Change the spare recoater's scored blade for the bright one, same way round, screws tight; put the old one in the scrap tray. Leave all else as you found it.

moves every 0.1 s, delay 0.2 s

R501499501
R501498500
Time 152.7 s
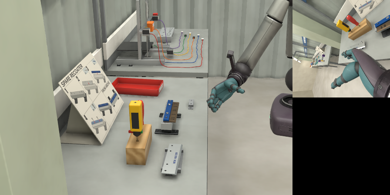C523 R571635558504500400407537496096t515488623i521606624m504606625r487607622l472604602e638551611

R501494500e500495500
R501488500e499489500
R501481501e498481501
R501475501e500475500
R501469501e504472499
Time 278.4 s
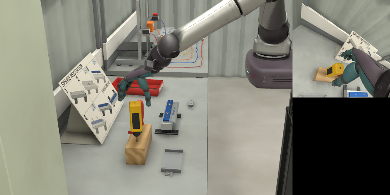C523 R489627545491600503407490537090t515494624i521599626m505599625r487600622l472600605e599532541

R559479523500482516500
R559481524500481516500
R552485522500481516500
R545489518500481516500
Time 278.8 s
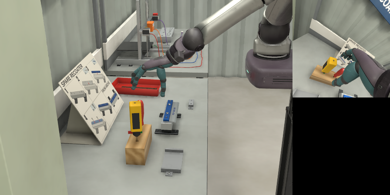C523 R504620551473596500405474518090t515494624i521599626m505599625r487600622l472600605e618524543

R535493514500481516500
R528495511500481516500
R522496510500481516500
R518497509500482516500
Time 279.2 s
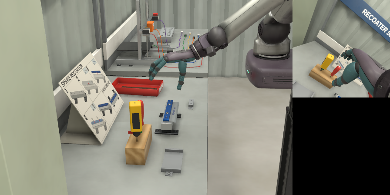C523 R518616556456589491411455496090t515494624i521599626m505599625r487600622l472600605e627524543

R517497508500483515500
R517497508500484513500
R515497507500487510500
R513497507500490508500
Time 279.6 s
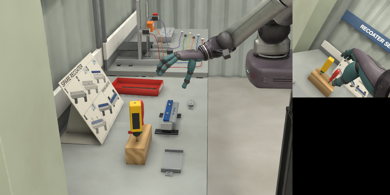C523 R523615558445582484420443481090t515494624i521599626m505599625r487600622l472600605e624529538

hold
R505499503
R503499502500498501500
hold
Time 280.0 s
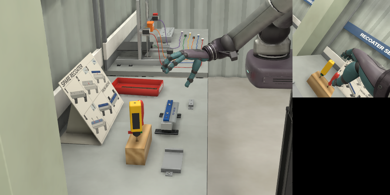C523 R526614560440577478428436473090t515494624i521599626m505599625r487600622l472600605e620533536

hold
hold
hold
hold
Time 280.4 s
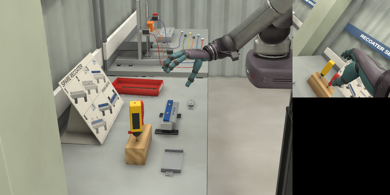C523 R527614560440577477429436472090t515494624i521599626m505599625r487600622l472600605e620533536

R500500501
hold
R500500502
hold
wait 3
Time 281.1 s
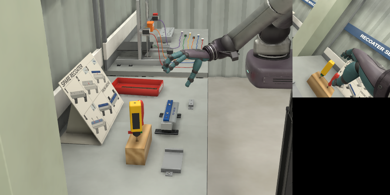C523 R527614560440577477429436472090t515494624i521599626m505599625r487600622l472600605e619533536

hold
hold
hold
hold
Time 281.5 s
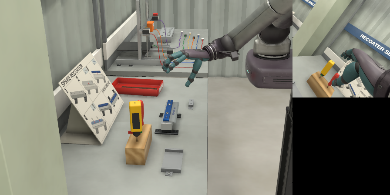C523 R527614560440577477429436472090t515494624i521599626m505599625r487600622l472600605e619533536

hold
hold
hold
hold
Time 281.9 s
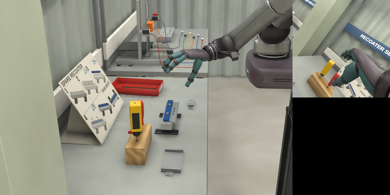C523 R527614560440577477429436472090t515494624i521599626m505599625r487600622l472600605e619533536

done
